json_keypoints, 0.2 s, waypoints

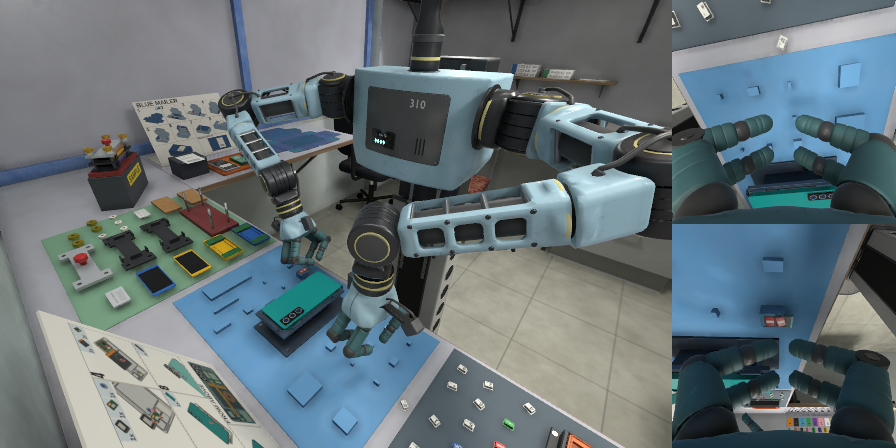R 331 -77 39, -2 45 -89, -100 -5 0, 8, tips 19 -12 109, 19 12 109, -19 12 109, -19 -12 109. L 435 166 67, -1 0 -100, 99 -17 -1, 19, tips 19 18 110, 19 -18 109, -19 -18 109, -19 18 109. Base. Camera 725 354 506, -64 -57 -52, -67 74 0
{"right": {"points": [333.3, -131.2, 146.4, 344.8, -76.8, 39.2, 316.7, -78.1, 39.2], "thumb": [18.6, -12.4, 108.9], "index": [18.6, 11.9, 108.9], "middle": [-18.6, 12.3, 109.3], "ring": [-18.6, -12.2, 109.2]}, "left": {"points": [436.1, 166.0, 187.0, 454.1, 162.7, 66.8, 415.8, 169.4, 67.2], "thumb": [18.6, 17.5, 109.5], "index": [18.6, -17.6, 109.4], "middle": [-18.6, -17.6, 109.4], "ring": [-18.6, 17.6, 109.4]}, "base": [0.0, 0.0, 0.000]}

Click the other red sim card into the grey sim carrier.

{"right": {"points": [329.2, -133.7, 136.6, 345.3, -77.4, 30.9, 317.1, -76.5, 30.8], "thumb": [18.6, -12.5, 108.9], "index": [18.6, 12.0, 108.8], "middle": [-18.6, 12.4, 109.2], "ring": [-18.6, -12.3, 109.1]}, "left": {"points": [436.4, 166.4, 186.7, 454.3, 163.0, 66.5, 415.9, 169.7, 66.9], "thumb": [18.6, 17.6, 109.5], "index": [18.6, -17.7, 109.3], "middle": [-18.6, -17.7, 109.3], "ring": [-18.6, 17.6, 109.3]}, "base": [0.0, -0.2, 0.000]}
